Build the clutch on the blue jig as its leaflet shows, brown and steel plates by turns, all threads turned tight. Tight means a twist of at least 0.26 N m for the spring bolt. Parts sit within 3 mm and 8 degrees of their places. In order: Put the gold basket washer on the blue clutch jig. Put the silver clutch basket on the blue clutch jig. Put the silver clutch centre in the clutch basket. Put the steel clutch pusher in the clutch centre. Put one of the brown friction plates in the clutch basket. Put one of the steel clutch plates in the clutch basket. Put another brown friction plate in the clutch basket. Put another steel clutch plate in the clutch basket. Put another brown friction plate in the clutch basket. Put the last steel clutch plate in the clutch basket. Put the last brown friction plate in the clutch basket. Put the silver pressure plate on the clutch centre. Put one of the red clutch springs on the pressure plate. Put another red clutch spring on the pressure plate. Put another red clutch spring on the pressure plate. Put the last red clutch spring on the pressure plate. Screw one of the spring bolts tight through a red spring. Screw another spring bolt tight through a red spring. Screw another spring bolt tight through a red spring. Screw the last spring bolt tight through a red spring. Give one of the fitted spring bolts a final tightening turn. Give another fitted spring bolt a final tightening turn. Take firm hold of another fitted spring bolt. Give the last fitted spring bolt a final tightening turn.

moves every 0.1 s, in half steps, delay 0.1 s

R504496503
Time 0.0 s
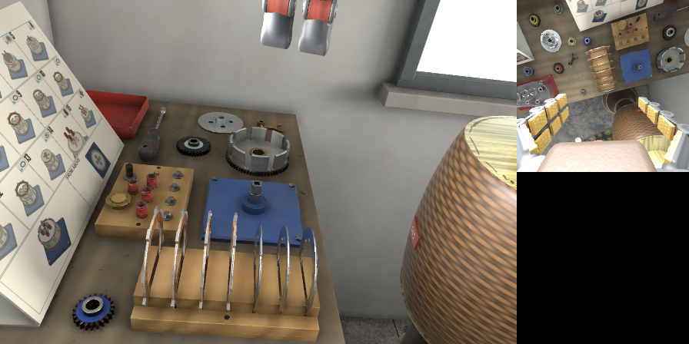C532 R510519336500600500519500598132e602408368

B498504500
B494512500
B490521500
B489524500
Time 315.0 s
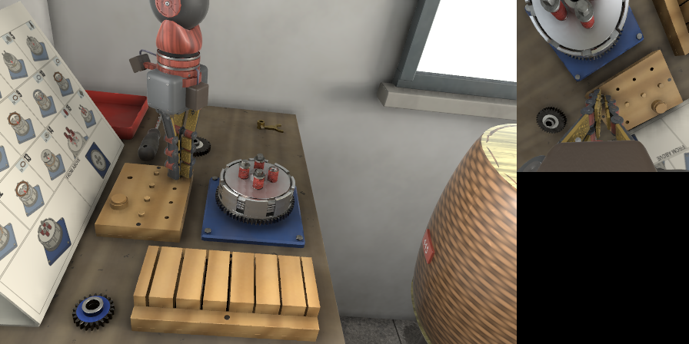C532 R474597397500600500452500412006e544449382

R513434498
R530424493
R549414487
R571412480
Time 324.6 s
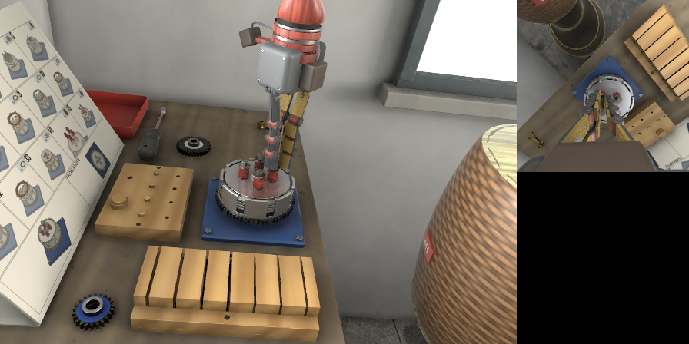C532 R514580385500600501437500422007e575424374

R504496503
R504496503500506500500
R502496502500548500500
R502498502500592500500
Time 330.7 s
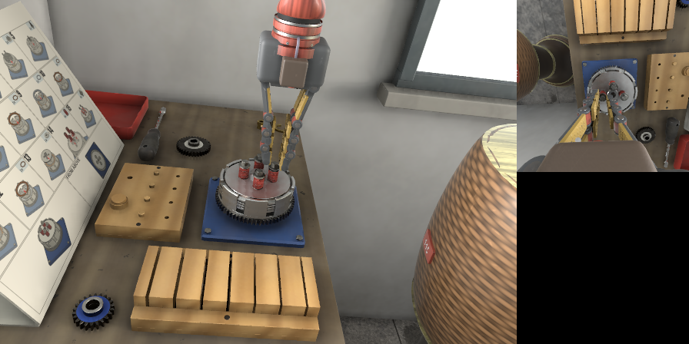C532 R514579385500600501403500477014e575424374

R502504500500384500486
R504502501498424500500
hold
R502496502500496502500
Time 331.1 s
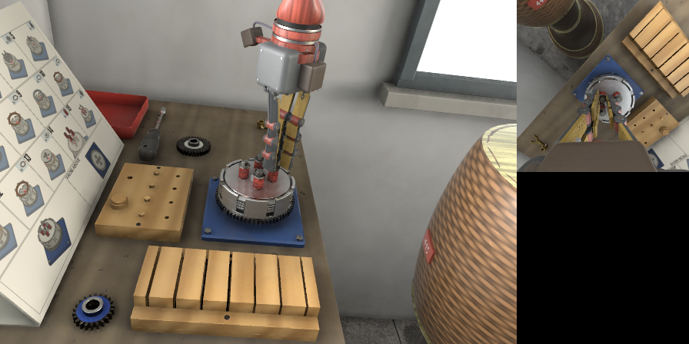C532 R514580385500600500436500423014e574424374

hold
hold
R502496500500500500500
hold
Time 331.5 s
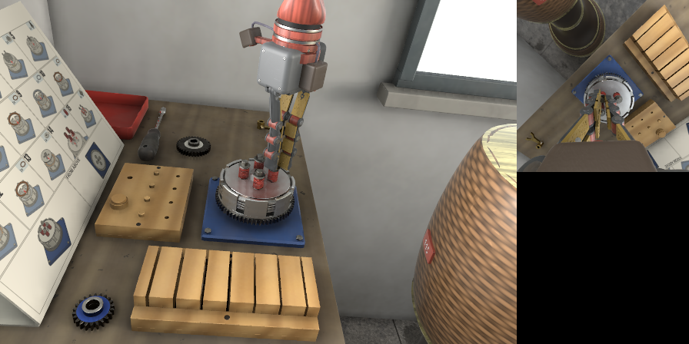C532 R514580385499600500437500422007e574424374

hold
hold
R504496501500508500500
R502496502500548500500
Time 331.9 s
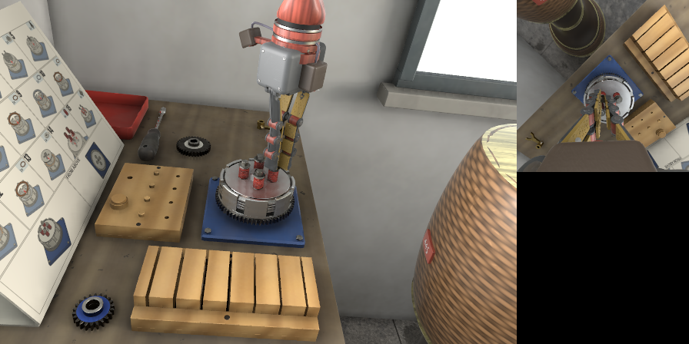C532 R514580385500600500437500422006e574424374

R502498502500592500500
R502498502500618500500
R502498502500622500500
R504498503500624500500
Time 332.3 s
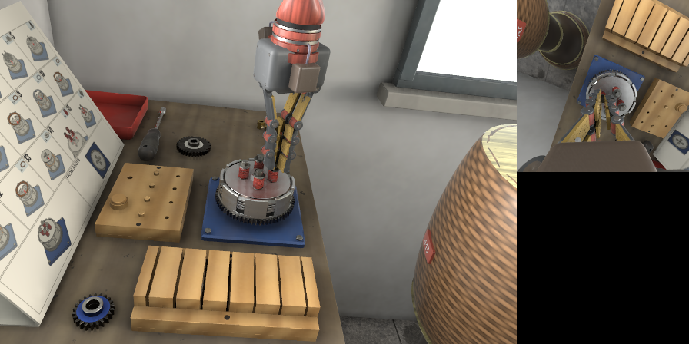C532 R514580385500600501403500475006e574424374

R504498503500624500500
R504498503500624500500
R504498503500624500500
R504498503500624500500
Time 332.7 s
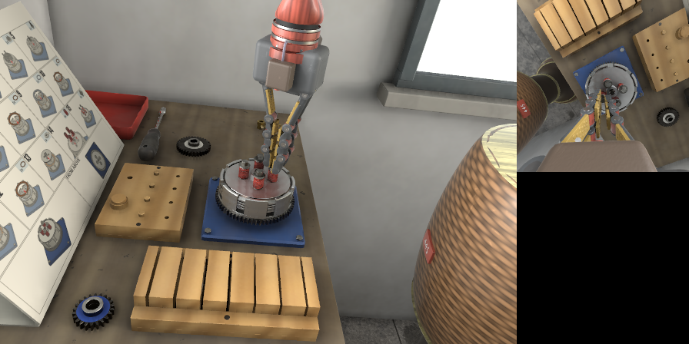C532 R514580385500600501413500549006e574425374

R504498503500624500500
R504498501500622500500
R504498501500622500500
R504498501500624500500
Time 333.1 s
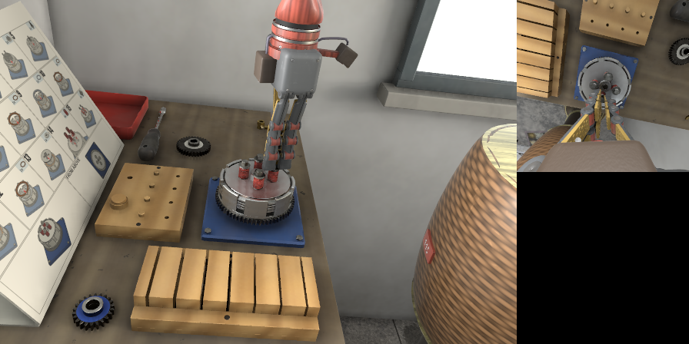C532 R514580386501600500492500600006e574425374

R504498501500624500500
R504498501500624500500
R504498501500624500500
R504498501500624500500
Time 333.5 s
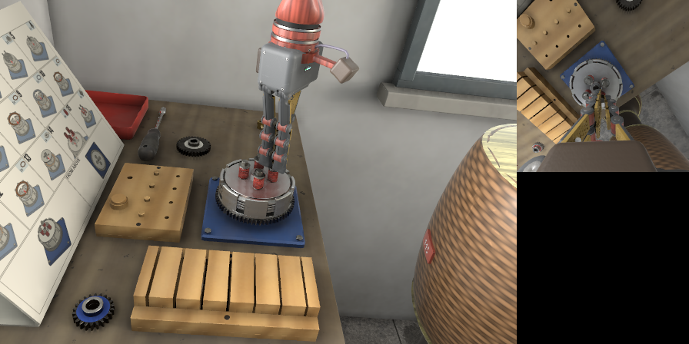C532 R515580386501600500572500570006e574425375

R504498499500624500500
R504498499500624500500
R502498498500622500500
R502498498500622500500
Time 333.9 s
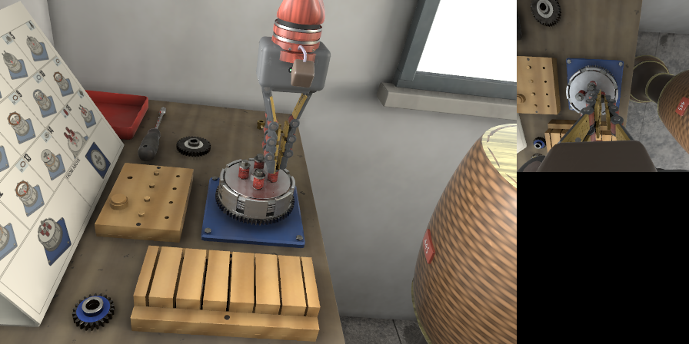C532 R515580385500600499600500501006e574425375

R502498500500624500500
R502498500500624500500
R502498500500616500500
R502498500500574500500
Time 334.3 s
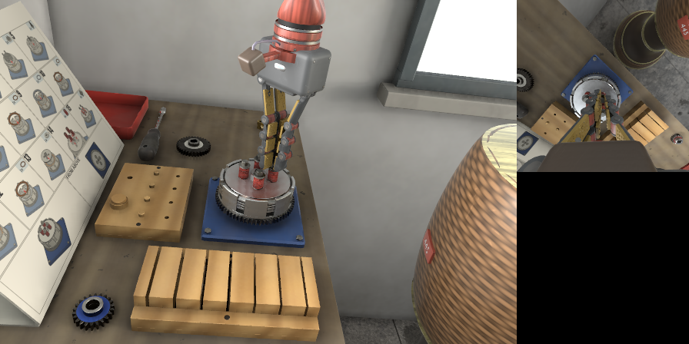C532 R514580385500600499557500418006e574424374

R502498500500530500500
hold
hold
R504498501500500500510
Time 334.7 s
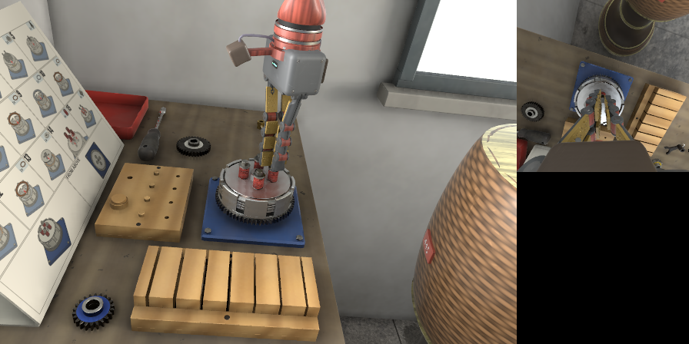C532 R514580385500600500536500407006e574424374

R504498501500500500508
hold
hold
hold
R502498502
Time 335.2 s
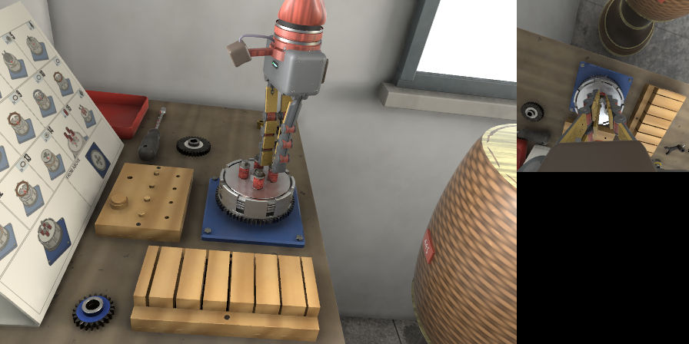C532 R515580385500600500536500407016e575424374

R502496502500492500500
R502492502500452500500
R502488502500408500500
R502486502500382500500
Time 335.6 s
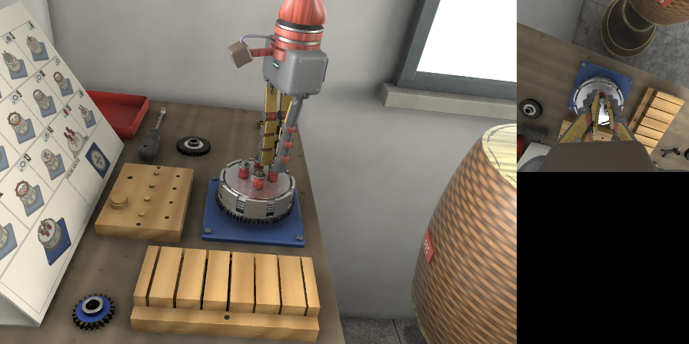C532 R515579385500600500556500417014e575424374

R502488502500376500500
R502492502500376500500
R502494502500376500500
R504496503500378500500
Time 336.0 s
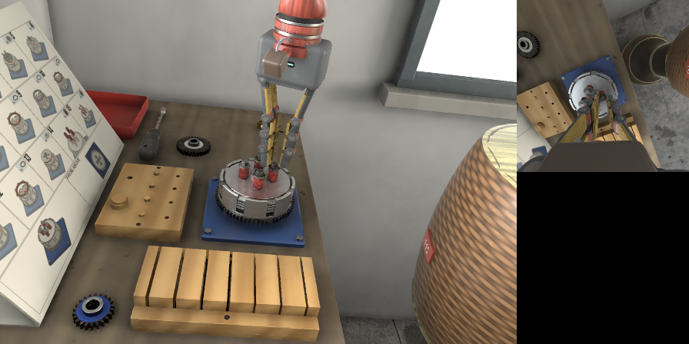C532 R515578385500600500599500489014e576423374

R504496503500378500500
R502498502500376500500
R502498502500376500500
R502498502500376500500
